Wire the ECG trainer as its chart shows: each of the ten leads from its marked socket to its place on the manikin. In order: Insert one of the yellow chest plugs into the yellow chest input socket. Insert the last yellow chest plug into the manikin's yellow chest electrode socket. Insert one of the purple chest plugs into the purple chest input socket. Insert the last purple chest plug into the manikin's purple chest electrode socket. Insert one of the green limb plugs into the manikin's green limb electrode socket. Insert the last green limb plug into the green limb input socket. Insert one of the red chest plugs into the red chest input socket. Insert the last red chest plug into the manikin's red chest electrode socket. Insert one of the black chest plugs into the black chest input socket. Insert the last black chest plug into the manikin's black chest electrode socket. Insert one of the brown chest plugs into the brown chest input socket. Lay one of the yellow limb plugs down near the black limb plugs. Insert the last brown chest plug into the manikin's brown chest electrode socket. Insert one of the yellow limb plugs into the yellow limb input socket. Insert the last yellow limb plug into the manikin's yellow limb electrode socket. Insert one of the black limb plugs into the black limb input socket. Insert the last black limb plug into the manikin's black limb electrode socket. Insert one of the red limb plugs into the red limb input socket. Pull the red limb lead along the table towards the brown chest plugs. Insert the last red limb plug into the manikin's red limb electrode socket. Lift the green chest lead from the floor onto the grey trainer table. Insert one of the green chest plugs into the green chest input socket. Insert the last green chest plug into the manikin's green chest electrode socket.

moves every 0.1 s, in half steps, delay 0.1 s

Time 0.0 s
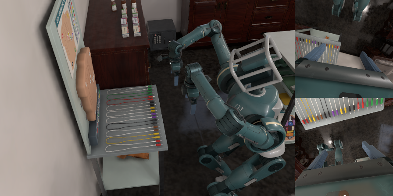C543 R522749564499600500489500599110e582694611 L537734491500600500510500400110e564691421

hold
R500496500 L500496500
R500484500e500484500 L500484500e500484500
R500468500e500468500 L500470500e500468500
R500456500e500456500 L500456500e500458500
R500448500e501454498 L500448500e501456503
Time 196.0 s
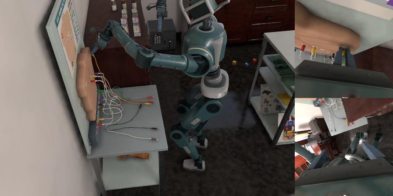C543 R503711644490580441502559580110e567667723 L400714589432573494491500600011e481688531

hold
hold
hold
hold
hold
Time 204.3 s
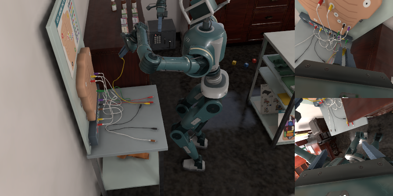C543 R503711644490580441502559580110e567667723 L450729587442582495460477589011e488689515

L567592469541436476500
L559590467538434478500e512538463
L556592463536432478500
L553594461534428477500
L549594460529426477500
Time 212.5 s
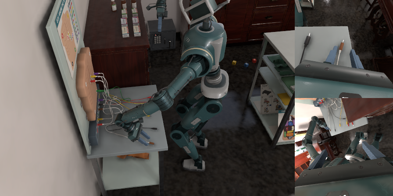C543 R503711644490580441502559580110e567667723 L482811496568572486479501402040e503726492

hold
hold
hold
hold
hold
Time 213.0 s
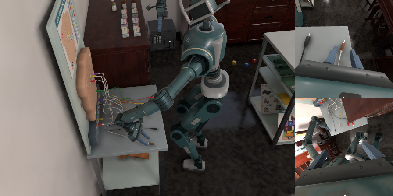C543 R503711644490580441502559580110e567667723 L482812496568572486479501402040e503726492

hold
hold
L501500498500502500484
L508502497500510500500
L517506497498516499500
L517508497498514499500
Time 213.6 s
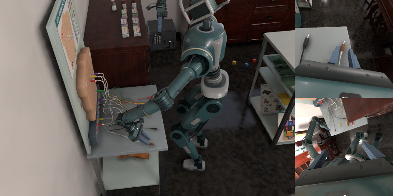C543 R503711644490580441502559580110e567667723 L484812495567572481473500404024e504725491

L511508496499510502500
L508510497
L510514498500502500500
L508514497
L503510499
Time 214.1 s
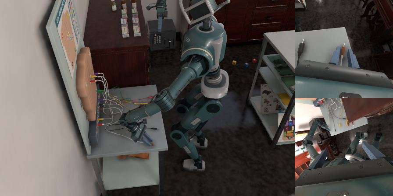C543 R503711644490580441502559580110e567667723 L486815495566572478468500405024e505726491

hold
L499502502
hold
hold
hold
hold
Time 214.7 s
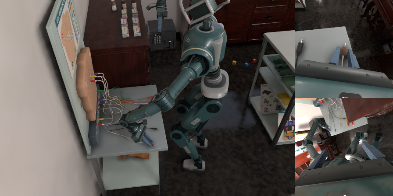C543 R503711644490580441502559580110e567667723 L486816495566572478468500405024e504726491

L500500500500500500476
hold
hold
hold
L500496500
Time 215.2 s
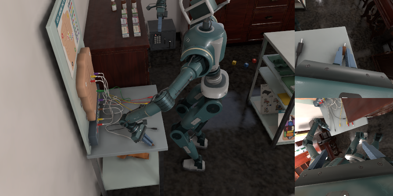C543 R503711644490580441502559580110e567667723 L486816495566572478468500405011e504726491

L499480502
L497458505502502501500
L496426516507508504500
L497402528514518507500
L499394542525530512500
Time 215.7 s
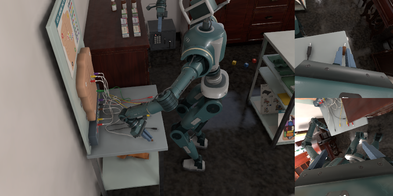C543 R503711644490580441502559580110e567667723 L485801498562575477462504408011e511720486

L498396553532544516500
L495406560538556519500
L490420564538564519500
L485430571535572520500
L481438573533576523500
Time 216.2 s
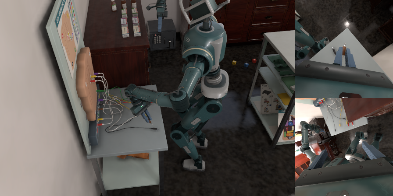C543 R503711644490580441502559580110e567667723 L484778514535591479420518443011e523715480

L476446575529578523500
L472452573522578524500
L466456577514580525500
L462458577509580527500
L457462577503580526500e464484518
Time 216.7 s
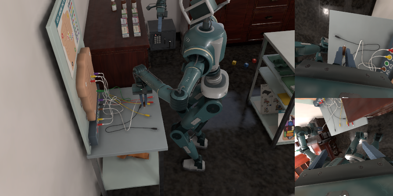C543 R503711644490580441502559580110e567667723 L475764535496599484402500522011e519714481

L455464576497580528500e458480522
L450466578492580530500e450482529
L446468578488580530500e447486534
L438470574481576529500e446482536
L434472570476570530500
